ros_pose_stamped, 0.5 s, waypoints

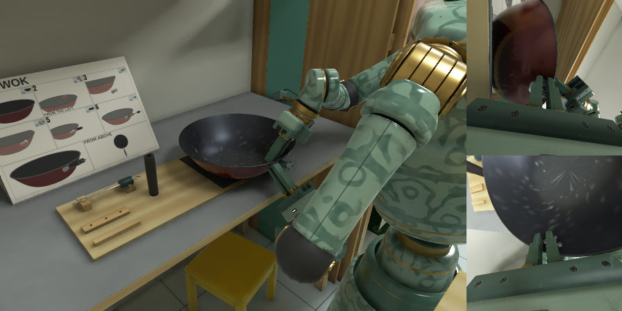R 370 157 98, 35 39 -85, 0 -91 -42, 9. L 350 171 76, 80 -20 56, -53 18 83, 8. Base. Camera 24 830 537, 49 -71 -50, -82 -57 1
right_pose: {position: {x: 0.3701, y: 0.1565, z: 0.0982}, orientation: {x: -0.961, y: 0.036, z: -0.175, w: 0.211}}
right_gripper: {position: 0.0087}
left_pose: {position: {x: 0.3496, y: 0.1714, z: 0.0759}, orientation: {x: 0.362, y: 0.298, z: 0.529, w: 0.707}}
left_gripper: {position: 0.0081}
base: {forward: 0.0000, left: 0.0000, turn_left: 0.000}

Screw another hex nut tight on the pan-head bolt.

right_pose: {position: {x: 0.3700, y: 0.1569, z: 0.0981}, orientation: {x: -0.961, y: 0.032, z: -0.175, w: 0.211}}
right_gripper: {position: 0.0065}
left_pose: {position: {x: 0.3491, y: 0.1719, z: 0.0762}, orientation: {x: 0.348, y: 0.313, z: 0.502, w: 0.727}}
left_gripper: {position: 0.0231}
base: {forward: -0.0002, left: 0.0000, turn_left: 0.000}
